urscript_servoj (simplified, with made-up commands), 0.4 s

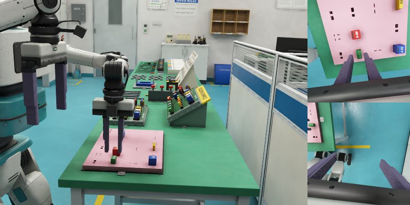R joints 111 66 -82 116 -69 110 -126, 360 -301 1061, 0 0 -100, 0 -100 0, 128. L joints 81 7 -84 86 81 -94 -3, 438 -27 869, 0 0 -100, 99 15 0, 32. Torso joints 332. Base. Camera 753 -1013 1280, -18 96 -24, 98 19 3
right: servoj([1.9374, 1.1570, -1.4308, 2.0322, -1.2103, 1.9215, -2.1914])
right: rq_move(0)
left: servoj([1.4084, 0.1293, -1.4610, 1.5024, 1.4082, -1.6491, -0.0601])
left: rq_move(192)
set_torso([0.332])
set_base([0.000, 0.000, 0.0000])

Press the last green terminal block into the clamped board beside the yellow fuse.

left: servoj([1.3993, 0.1352, -1.4655, 1.5065, 1.3979, -1.6380, -0.0629])
set_base([0.000, 0.000, -0.0002])
